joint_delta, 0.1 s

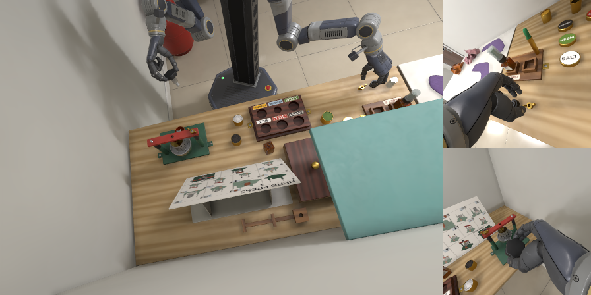R joints -60 26 52 133 -8 -93 40, 452 -79 271, 34 62 -71, 88 -48 0, 42, tips 15 18 124, 24 74 125, 6 75 126, -10 43 56, -22 42 51. L joints 91 21 -5 92 15 -78 -19, 164 662 68, 0 -1 -100, -43 -90 0, 27, tips 15 -26 125, 24 -68 125, 6 -68 125, -9 -40 65, -21 -39 60. Torso joints 610. Base. Camera 866 408 999, -24 -24 -94, -33 93 -16

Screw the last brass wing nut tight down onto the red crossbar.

R500501500500500499500485t502522496i499489498m500490497r500500500l500500500 L500493501495501511495502t500502500i500498500m500498500r500500500l500500500
